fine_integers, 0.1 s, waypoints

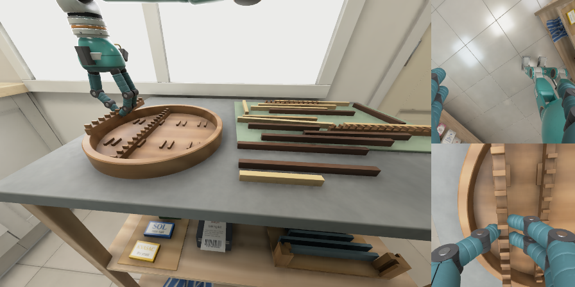R 596 -151 73, 0 0 -100, -78 -63 0, 7, tips 0 -12 145, 12 12 146, -12 12 146. L 321 403 312, 0 -1 -100, 0 -100 1, 126, tips 0 75 145, 12 -74 147, -12 -74 147. Base. Head -46 33. Camera 170 -64 196, 59 -61 -54, -72 -70 0
59600,-15074,7315,28358,-13509,85,676,0,-1153,14497,1152,1224,14631,-1151,1243,14621,32051,40267,31249,31350,32,-24,12610,0,7514,14544,1151,-7408,14653,-1151,-7409,14653,0,0,0,-8004,5673

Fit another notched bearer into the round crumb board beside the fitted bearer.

59600,-15074,3915,27435,-13184,-572,0,0,135,13921,1152,124,14131,-1151,143,14221,32100,40301,31194,31348,35,-26,12610,0,7515,14544,1152,-7410,14652,-1151,-7410,14652,30,5,10,-7989,5672
